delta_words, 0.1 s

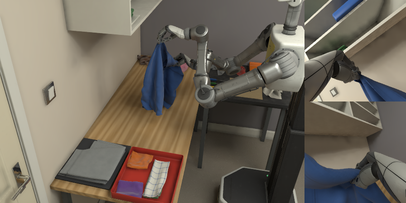R 122 850 1837, -88 46 12, -11 -44 89, 0, tips 17 39 135, 25 54 136, 6 54 137, -12 51 131. L 48 618 1635, -69 70 18, 68 71 -18, 0, tips 18 -46 135, 27 -56 136, 8 -54 135, -11 -51 132. Base. Camera 1195, 0 53 85, 100 0 0

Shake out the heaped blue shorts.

R right 2 up 26 away 10 tipaway 4 ccw 1 tipright 3t507546474i491473485m499484490r500500500 L right 1 up 1 near 14 tipaway 0t507454473i491527486m498512493r500500499 B500500500
